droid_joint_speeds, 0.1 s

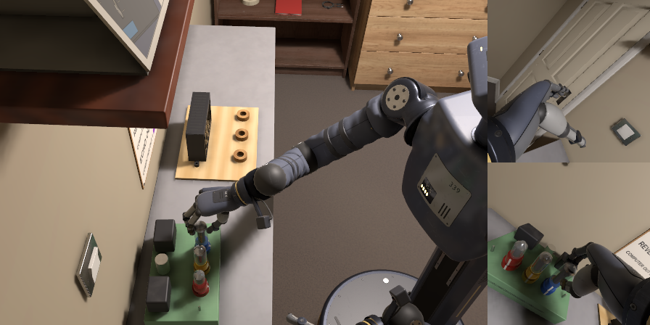R joints 37 22 -30 112 -2 -93 43, 612 -194 143, 31 -8 -95, 91 -25 32, 26, tips 14 27 124, 24 69 125, 6 67 125, -10 43 56, -22 42 51. L joints 20 30 -19 133 -15 -61 125, 574 202 315, 84 -54 -2, -53 -84 -13, 96, tips 15 12 123, 21 -106 124, 4 -106 125, -13 -107 122, -28 -104 102. Torso joints 691. Camera 760 470 1156, -24 -61 -75, -94 35 0

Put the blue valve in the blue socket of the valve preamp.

[-0.09, 0.01, -0.02, -0.08, -0.04, 0.15, 0.04, 0.90, 0.000, 0.000, 0.000, 0.000, 0.000, 0.000, -0.007, -0.010, -0.001, 0.000, 0.000, 0.000, 0.000, 0.000, 0.000, 0.02, -0.01, -0.02, -0.04, 0.00, 0.01, 0.00, 0.00, 0.000, 0.000, 0.000, 0.000, 0.000, 0.000, 0.000, 0.000, 0.000, 0.000, 0.000, 0.000, 0.000, 0.000, 0.000, -0.001]
